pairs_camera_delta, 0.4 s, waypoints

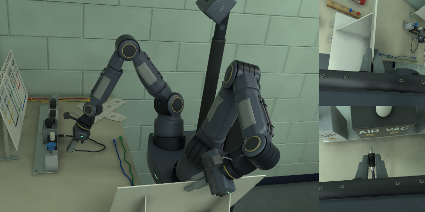R -406 194 1600, -51 82 26, -24 -43 87, 13. L 81 216 948, -73 47 49, -17 -83 54, 3. Base. Camera 1788, 10 -90 -42

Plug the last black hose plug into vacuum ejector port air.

R: position x=-25 y=+1 z=-7 rotation rx=+0.0 ry=+0.0 rz=-0.1 grip=-13 | L: position x=+0 y=-1 z=+0 rotation rx=+0.3 ry=+0.0 rz=+0.1 grip=-3
